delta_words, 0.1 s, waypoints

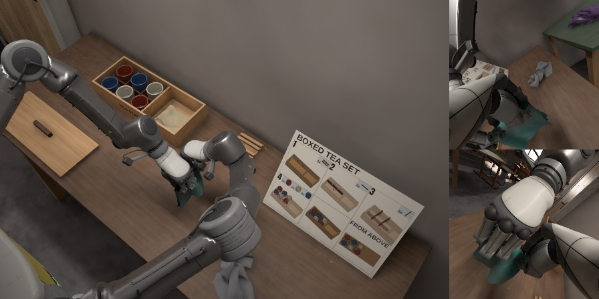R -121 1131 695, -4 100 3, -84 -5 54, 1, tips 18 45 132, 24 61 134, 6 62 134, -12 58 131. L -162 1132 626, 4 100 -2, -84 5 54, 0, tips 18 -45 132, 24 -62 135, 6 -61 135, -11 -58 131. Base. Camera 1300, -2 83 56, 100 2 0

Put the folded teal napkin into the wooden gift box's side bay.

R left 1 down 1 away 2 tipnear 1 tipright 1 close 1t500508497i499496498m500498499r500501500 L away 2 tipleft 1 open 1t500493498i499506498m500502499r500499500 B606586519
